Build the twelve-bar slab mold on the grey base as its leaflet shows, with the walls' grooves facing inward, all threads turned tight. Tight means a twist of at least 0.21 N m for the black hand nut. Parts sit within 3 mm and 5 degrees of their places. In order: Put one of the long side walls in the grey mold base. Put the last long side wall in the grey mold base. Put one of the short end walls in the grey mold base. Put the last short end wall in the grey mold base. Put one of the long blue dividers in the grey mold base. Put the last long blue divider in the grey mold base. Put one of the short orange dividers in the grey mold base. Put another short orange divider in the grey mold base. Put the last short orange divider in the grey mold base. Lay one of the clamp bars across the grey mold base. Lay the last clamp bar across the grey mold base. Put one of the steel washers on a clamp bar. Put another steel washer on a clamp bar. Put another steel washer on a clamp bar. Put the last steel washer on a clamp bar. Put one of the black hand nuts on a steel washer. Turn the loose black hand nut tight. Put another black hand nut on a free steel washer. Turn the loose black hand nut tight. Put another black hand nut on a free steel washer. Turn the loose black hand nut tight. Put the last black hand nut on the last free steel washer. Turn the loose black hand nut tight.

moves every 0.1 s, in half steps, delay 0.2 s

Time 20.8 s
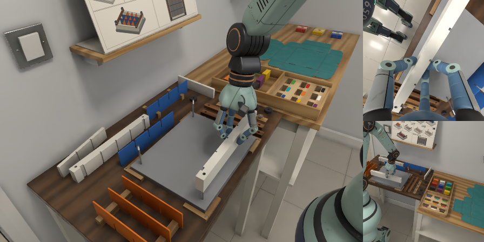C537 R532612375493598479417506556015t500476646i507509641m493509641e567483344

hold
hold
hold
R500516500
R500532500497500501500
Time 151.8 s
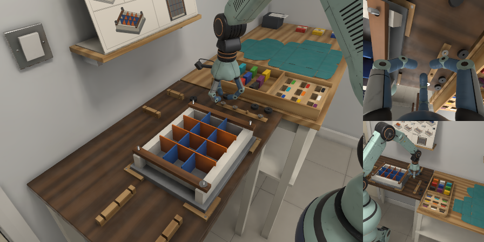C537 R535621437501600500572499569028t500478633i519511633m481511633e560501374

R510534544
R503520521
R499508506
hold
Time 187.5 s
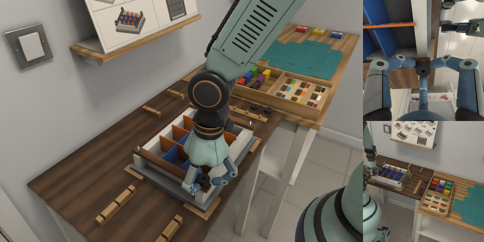C537 R512618341498600495548497413037t500474633i523513633m477513632e560483333

R500500500504420500500
R500500500503462499500
hold
hold
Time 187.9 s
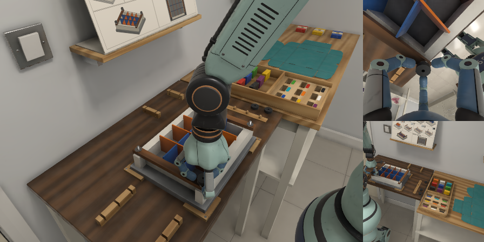C537 R512618341500600499592499461037t500474633i523513633m477513632e559483332

Rt500505500i495498500m504498500
hold
Rt500505500
Rt500503500i496497500m504498500
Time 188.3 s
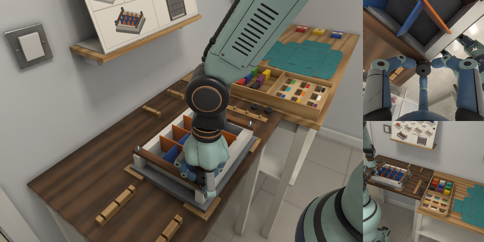C537 R512618341501600499593499463033t500476633i521512633m478512632e559483332

Rt500498500i500499500m504498501
hold
Ri500500499m502499500
Rt500508496i490494494m508495494
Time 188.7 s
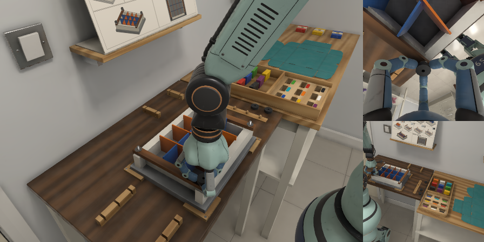C537 R512618341500600499593499462027t500478633i519511633m482510633e559483332

Rt500515492i481489487m516491487
R499500502t500520487i475486478m523487478
R499500502500508500500t500515491i480488484m519489484
R500498500500550500500t500512493i484489488m516490488
R500498500500594500500
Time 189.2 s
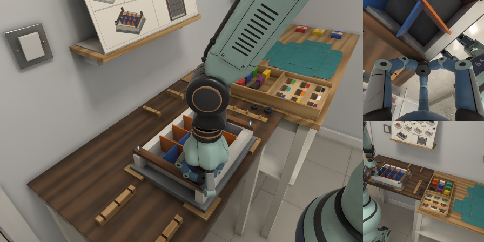C537 R512618341501600499593499462022t500480631i516510631m485509631e559483332

R500498500498612499500t500513492i483489487m516489487
R500498500499616497500t500515490i481487484m519488484
R502500501499616497500t500516489i479486482m521487482
R502498501500618500500t500517488i478486480m522486480
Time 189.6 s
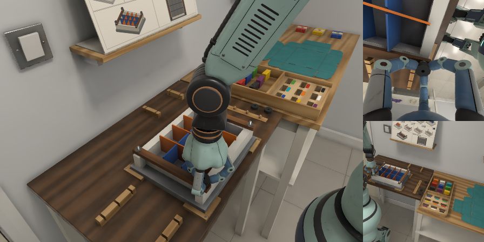C537 R512618341500600499556499417022t500480632i516510632m485510631e559483332

R502498501500616500500m521486481
R502498501499614497500
R502498501499616497500
R503498499500618500500
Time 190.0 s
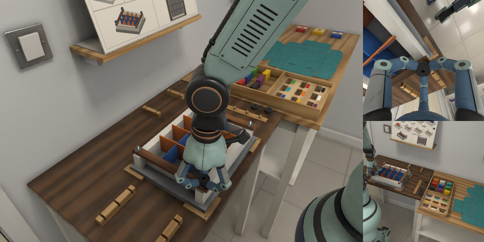C537 R512618341500600499471499404021t500480631i515510631m485510631e559483332

R503498499500618500500
R503498499498616499500
R503498499498616499500
R503498499501618498500
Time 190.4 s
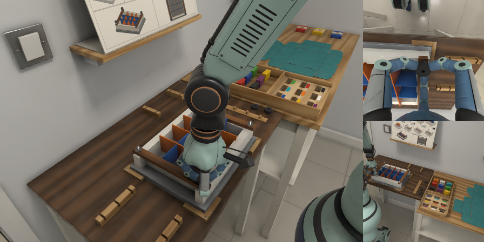C537 R512618342501600499407500462021t500481631i515510631m485510631e558483332

R503498499501620498500
R504498497500618500500
R504498497500618500500
R504498497500618500500
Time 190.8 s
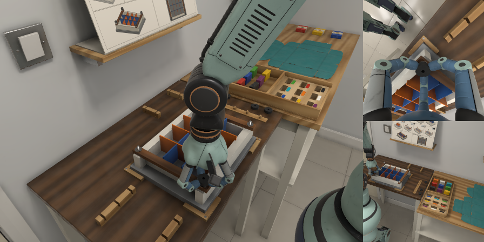C537 R512618342501600499412502548021t500481631i515510631m485510631e558483332

R501498498501616498500
R501498498501616498500
R501498498500616500500
R501498498500616500500
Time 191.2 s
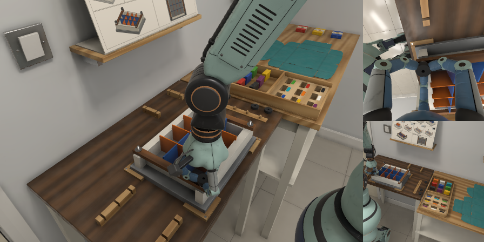C537 R512618342501600499483501598021t500481631i515510631m485510631e558483332

R499498497500616500500
R499498497500616500500
R499498497501616498500
R498498499501610498500
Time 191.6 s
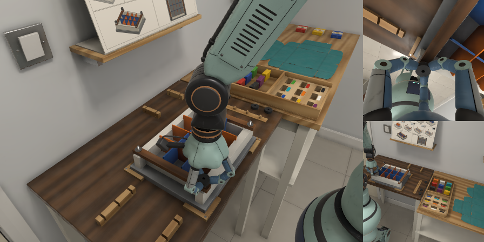C537 R512618342501600499565501576021t500481631i515510631m485510631e559483332

R498498499500566500500
R500498500500524500500
hold
Rt500515490i480486483m519486484
